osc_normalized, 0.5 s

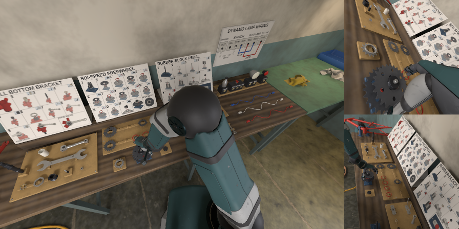R 348 375 78, 9 -4 -99, 52 86 2, 96, tips 15 -5 124, 23 120 117, 5 119 123. Base. Camera 17 181 796, 64 7 -77, 10 -99 0

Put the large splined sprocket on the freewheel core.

[-0.006, 0.048, -0.005, 0.035, 0.044, -0.064, -1.00, 0.000, 0.000, 0.000, 0.000, 0.000, 0.000, 0.000, 0.000, 0.000, 0.000, 0.000, 0.000]
